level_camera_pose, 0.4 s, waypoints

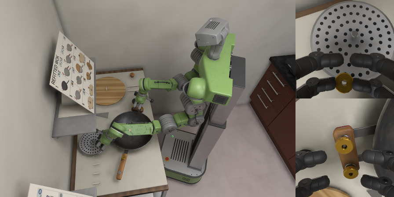R -37 1209 907, -18 98 6, -35 0 -94, 41, tips 19 -29 131, 18 28 131, -18 28 131, -18 -28 131. L -277 1215 617, -54 83 12, 23 0 97, 6, tips 18 13 127, 18 -9 126, -18 -18 129, -18 17 129. Base. Camera 1327, 2 78 63, 100 -2 0
R491802477482598506465500406041t500500500i500500500m500500500r500500500 L431804404446583512523500597006t500500500i500500500m500500500r500500500 B500500500

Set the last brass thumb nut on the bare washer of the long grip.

R491802477482598506465500406040 L455797371446584508514500599006m500509496r500493497
